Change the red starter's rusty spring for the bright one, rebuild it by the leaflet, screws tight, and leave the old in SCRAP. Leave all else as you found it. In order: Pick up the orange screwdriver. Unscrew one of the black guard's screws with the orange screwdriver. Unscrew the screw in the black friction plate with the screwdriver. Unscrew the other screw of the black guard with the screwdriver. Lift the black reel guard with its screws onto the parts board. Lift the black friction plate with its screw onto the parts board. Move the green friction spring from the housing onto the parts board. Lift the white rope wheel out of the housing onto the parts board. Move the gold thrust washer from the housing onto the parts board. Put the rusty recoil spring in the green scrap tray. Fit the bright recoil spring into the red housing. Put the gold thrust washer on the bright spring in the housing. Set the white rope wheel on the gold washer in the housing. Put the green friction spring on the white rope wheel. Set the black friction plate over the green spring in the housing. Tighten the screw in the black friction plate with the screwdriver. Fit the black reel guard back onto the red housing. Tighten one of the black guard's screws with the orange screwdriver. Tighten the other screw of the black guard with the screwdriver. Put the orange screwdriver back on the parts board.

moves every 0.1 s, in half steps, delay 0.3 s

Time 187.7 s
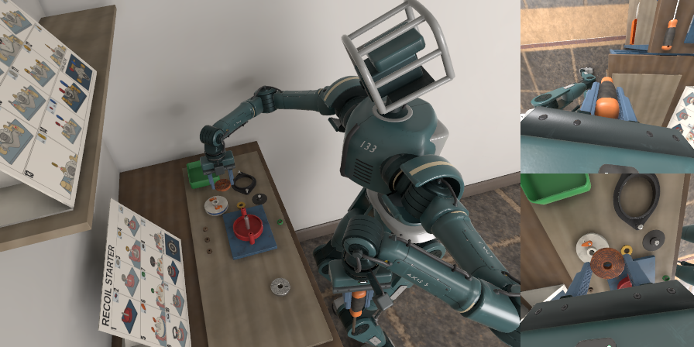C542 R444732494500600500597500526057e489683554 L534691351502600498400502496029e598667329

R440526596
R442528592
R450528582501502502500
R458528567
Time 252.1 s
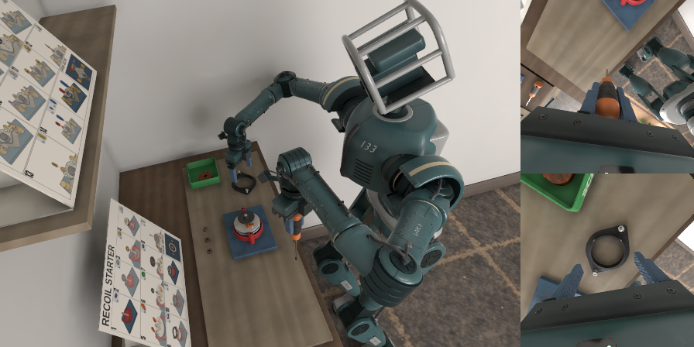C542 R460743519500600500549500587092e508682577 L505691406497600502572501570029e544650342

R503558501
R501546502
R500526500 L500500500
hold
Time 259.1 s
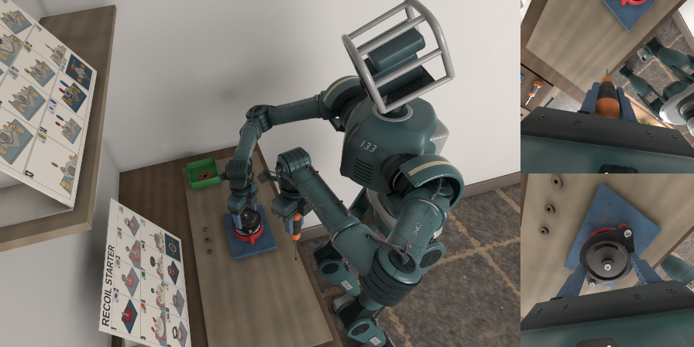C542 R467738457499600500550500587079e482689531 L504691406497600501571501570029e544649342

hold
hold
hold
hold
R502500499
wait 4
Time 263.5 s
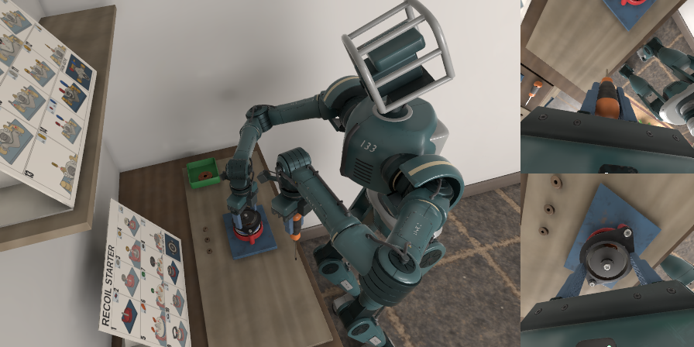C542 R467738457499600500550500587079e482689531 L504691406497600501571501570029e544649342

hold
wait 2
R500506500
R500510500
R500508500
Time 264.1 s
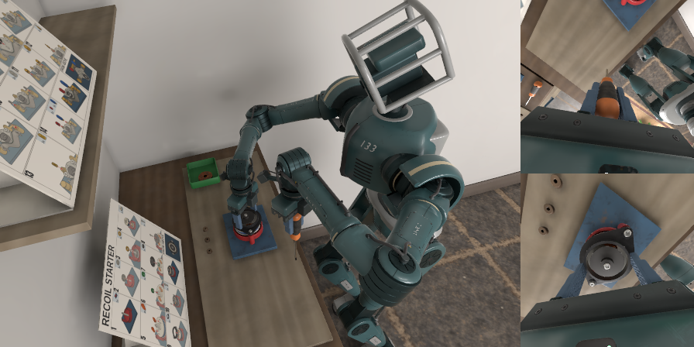C542 R467738457499600500550500587079e482689531 L504691406497600501571501570029e544649342

R498506501
R499506503500500500509
R499510503
R501514504500500500500
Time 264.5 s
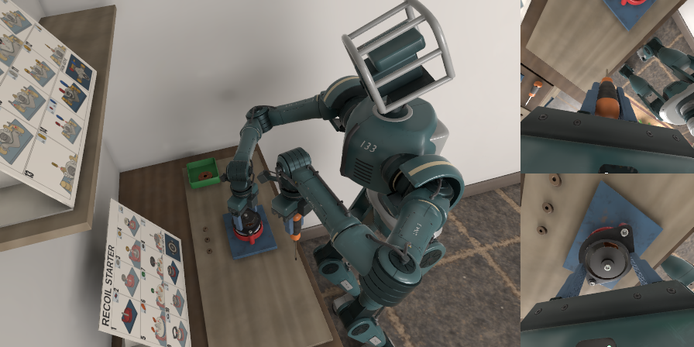C542 R468739457499600501550500587079e482689531 L504691406497600501571501570029e544649342

R498514508502500499509
hold
R500512507
hold
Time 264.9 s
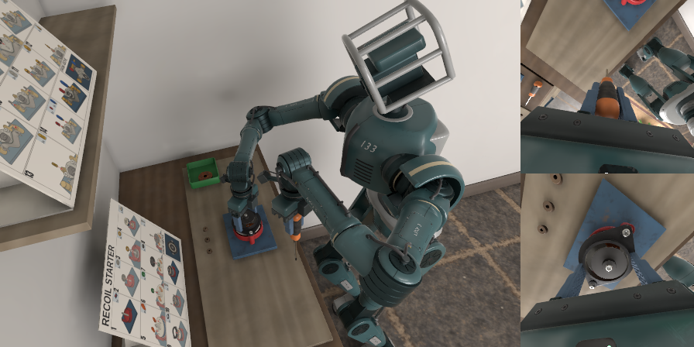C542 R467740456499600499549501587079e482690531 L504691406497600501571501570029e544649342

hold
hold
hold
hold
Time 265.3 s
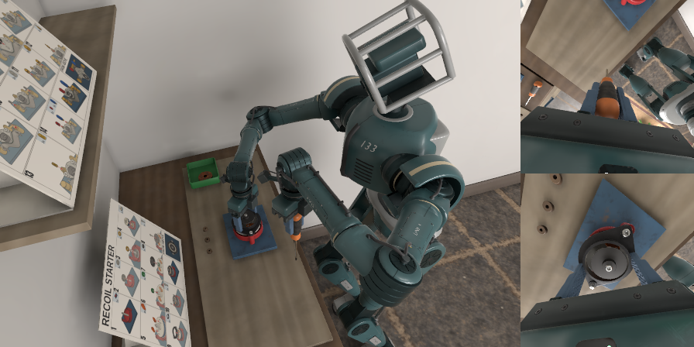C542 R467740456499600500549501587079e482690531 L505691406497600501571501570029e544649342

R500506507502500499490
R500500507
hold
R500500507
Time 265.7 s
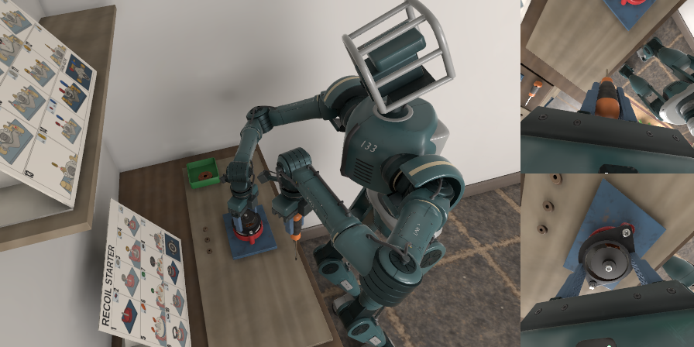C542 R467740456499600500549501587079e482690531 L505691406497600501571501570029e544649342

hold
hold
R498496508503502501500
R498494508
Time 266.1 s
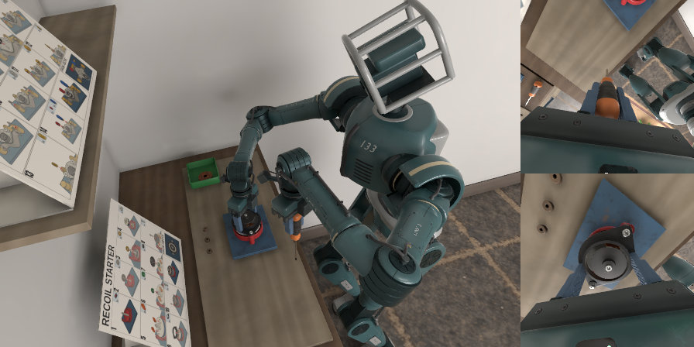C542 R467740456499600499549501587078e482690531 L504691406497600501571501570029e544649342

R500490510
R500490510
hold
hold
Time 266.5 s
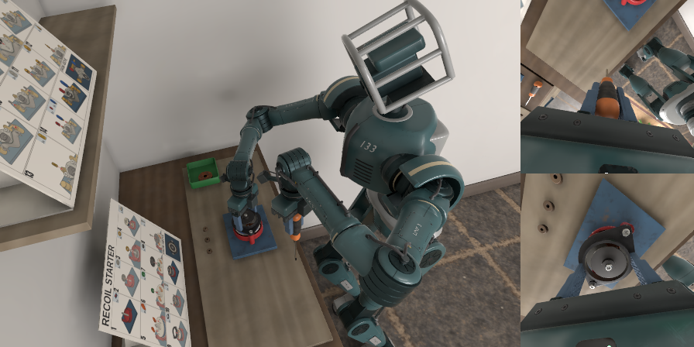C542 R467739456499600499549502587079e482690531 L504691406497600501571501570029e544649342

hold
R501498509504504499500
hold
hold
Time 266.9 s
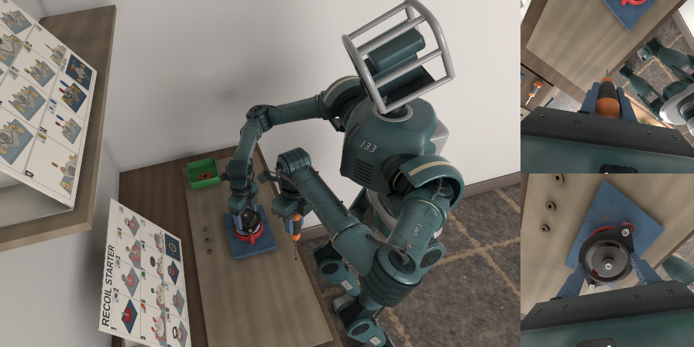C542 R467738456499600499549502587079e482689531 L504691406497600501571501570029e544649342

R502498511504506499500
R502498513504510499500
hold
R505500514
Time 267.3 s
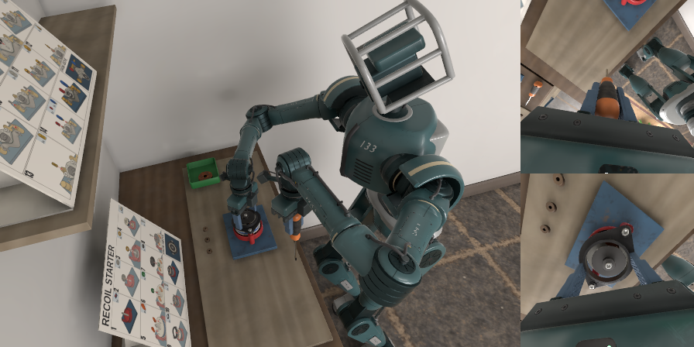C542 R467738456499600499549502587079e482689531 L504691406497600501571501570029e544649342

hold
hold
R503502508503500498500
R501502502500494500500
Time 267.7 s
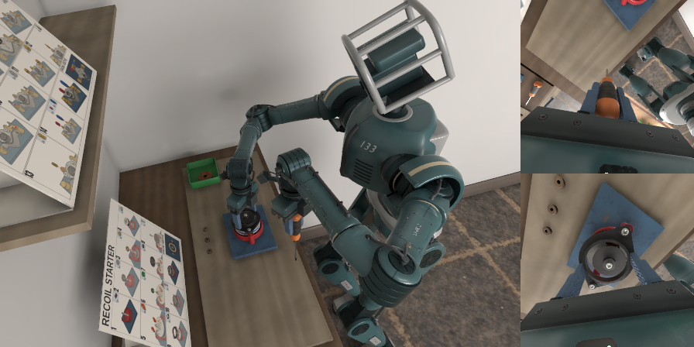C542 R467738456498600498551503586079e482689532 L504691406497600502571501570029e544649342

R501500497500492500500
R499500496500492500500
R498500494500492500500
R497498495500492500500
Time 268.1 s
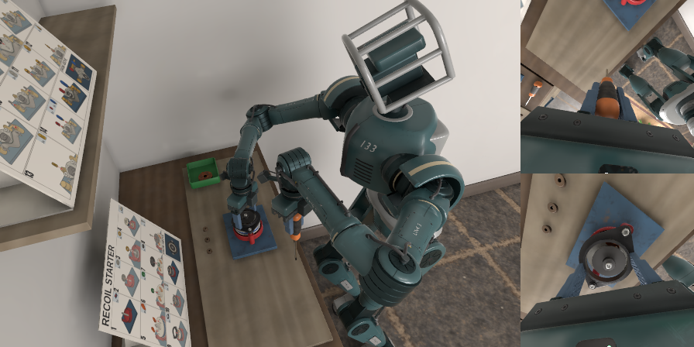C542 R467738456498600498549503587079e482689532 L504691406497600501571501570029e544649342

R497498495
hold
hold
R500496493497492502500
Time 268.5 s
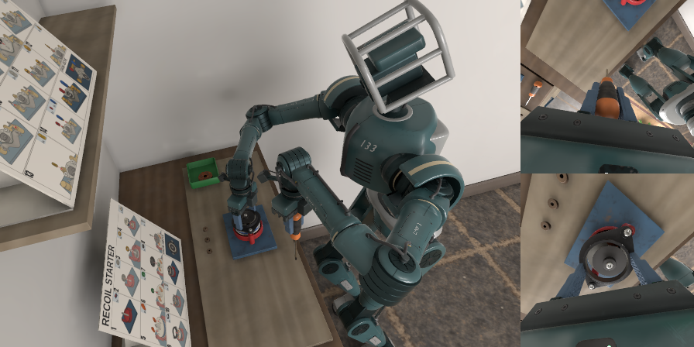C542 R467738456499600499545501590079e482689531 L504691406497600501571501570029e544649342

R499496491497488502500
R499496491498490501500
hold
hold
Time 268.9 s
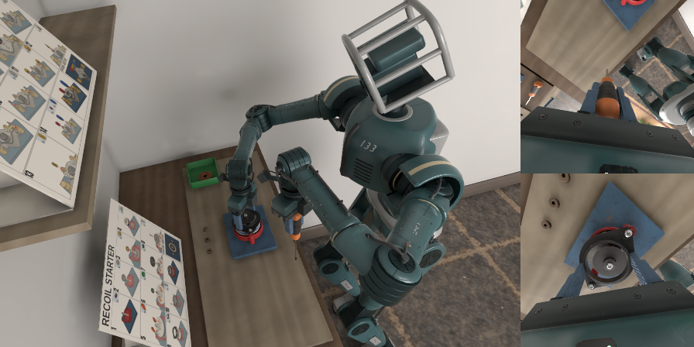C542 R467738456498600499542502591078e482689531 L504691406497600501571501570029e544649342

R501498497498494501500
R501498502498490501500
R502498503500488500500
R503498505502490499500
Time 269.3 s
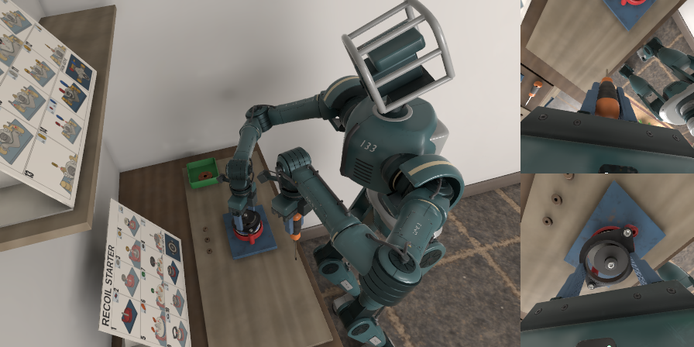C542 R467738455498600499539502592078e482688530 L504691406497600501571501570029e544649342

R502494503
R501490502500498500500
R500488500
R501488502
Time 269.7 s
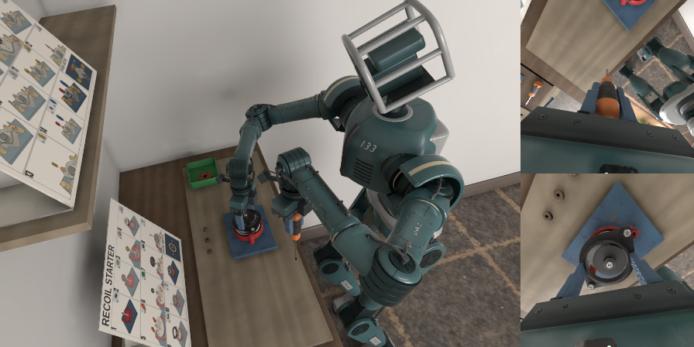C542 R467738456499600499532502595078e482688531 L504691406497600501571501570029e544649342

R499486503
R499486506
R498490504
hold
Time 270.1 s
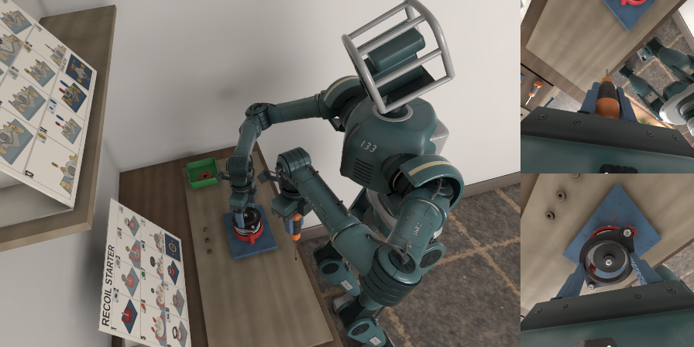C542 R468735456498600499531502595078e482687531 L504691406497600501571501570029e544649342

R500500500
hold
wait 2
R500470500
R499444503
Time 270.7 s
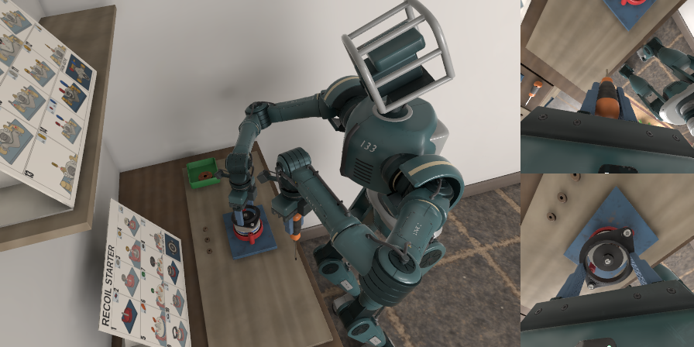C542 R467733457498600499531502595078e481686532 L504691406497600501571501570029e544649342

R496444519500502500500
R490462543500506500500
R482482570502508499500
R478496585502510499500
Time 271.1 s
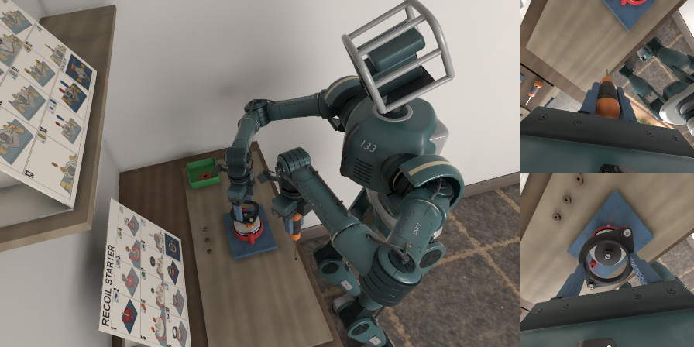C542 R467726457498600499531502595078e481683532 L504691406497600501571501570029e544649342

R476512593502512499500
R476522593502512499500
R477532591502512499500
R476540586500512500500
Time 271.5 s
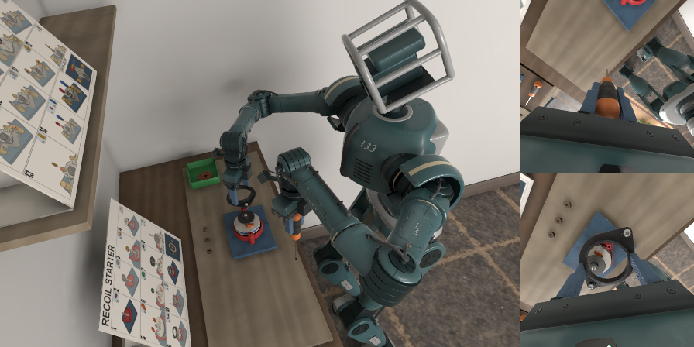C542 R463723472499600499537501593078e483681543 L504691406497600501571501570029e544649342

R479552577500510500500
R482564570502508499500
R487578552502506499500
R492584534
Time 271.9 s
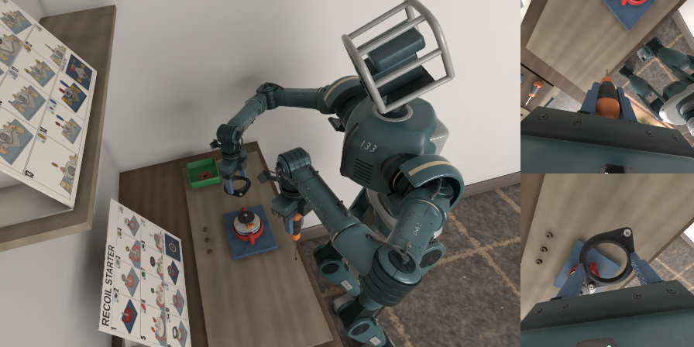C542 R458731491499600499545501589078e491682557 L504691406497600501571501570029e544649342

R495572518500502500500
R497554507
R500538500
R501528497
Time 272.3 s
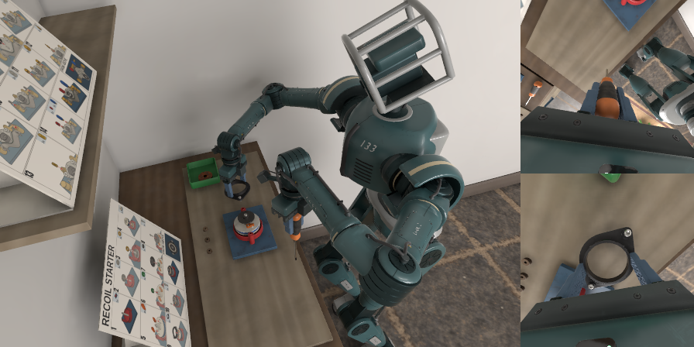C542 R456747501500600500549500587078e497687564 L504691406497600501571501570029e544649342

R499514498
R500506500
hold
hold
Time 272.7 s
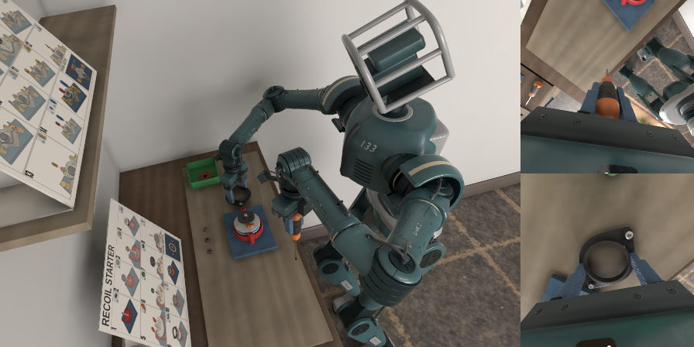C542 R456754501500600500549500587078e497690564 L504691406497600501571501570029e544649342

R500504500
R500506500500500500510
hold
hold
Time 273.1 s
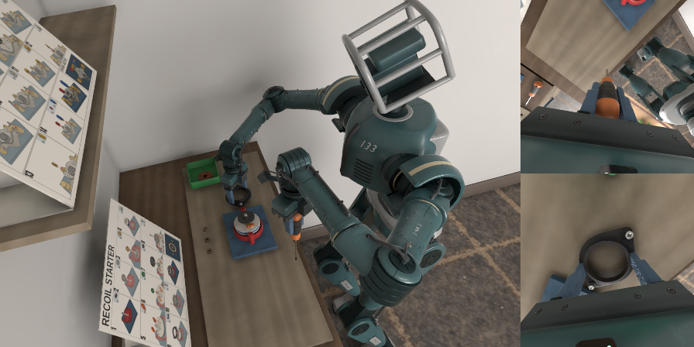C542 R456754501500600500549500587078e497690563 L504691406497600501571501570029e544649342

R500500500
hold
hold
hold
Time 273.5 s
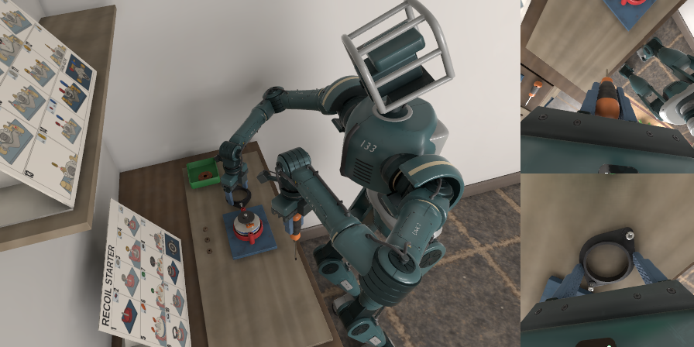C542 R456755501500600501549500587088e497690563 L504691406497600501571501570029e544649342

hold
R500496500
R500494500500500500484
hold
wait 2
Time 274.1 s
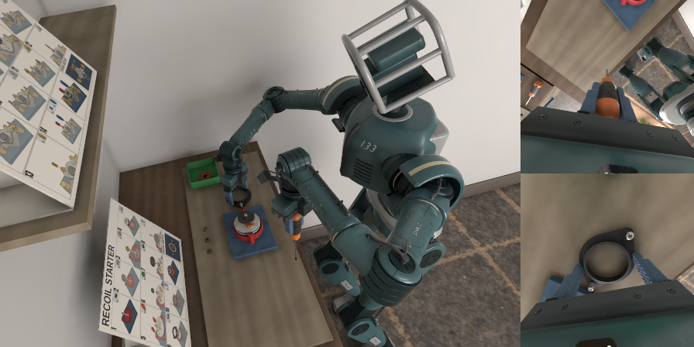C542 R456755501500600500549500587088e497690563 L504691406497600501571501570029e544649342

hold
R500500500500500500493
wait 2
R500472500
R501440497
R504416488
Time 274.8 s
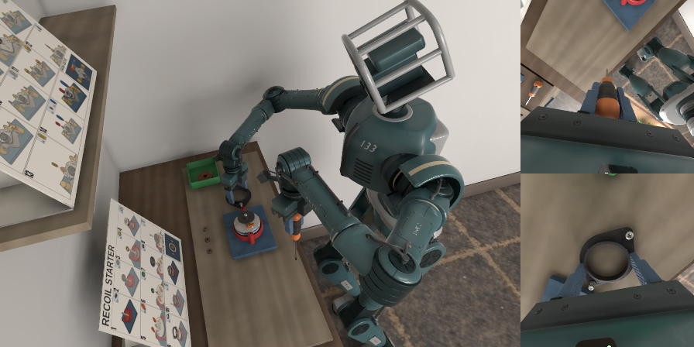C542 R456755501500600500549500587078e497690563 L504691406497600501571501570029e544649342

R509412474
R512416453e475472478
R515430437499500498500e467476462
R519444424
